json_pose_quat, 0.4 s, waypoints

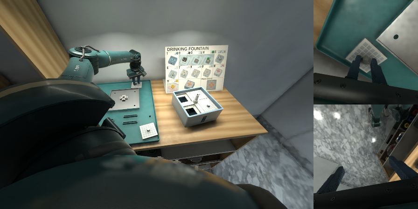R 295 -294 320, 0 0 -100, 0 100 0, 110. L 469 626 34, 3 17 -98, -98 22 0, 26. Base. Head 43 46. Camera 88 56 483, 51 48 -71, 69 -73 0
{"right": {"position": [0.295, -0.294, 0.320], "rotation": [0.000, 0.001, 1.000, 0.000], "gripper": 0.110}, "left": {"position": [0.469, 0.626, 0.034], "rotation": [0.067, -0.622, 0.778, 0.056], "gripper": 0.026}, "base": [0.000, 0.000, 0.000], "head": [0.757, 0.795]}

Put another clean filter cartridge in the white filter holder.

{"left": {"rotation": [0.068, -0.619, 0.781, 0.056], "gripper": 0.000}}
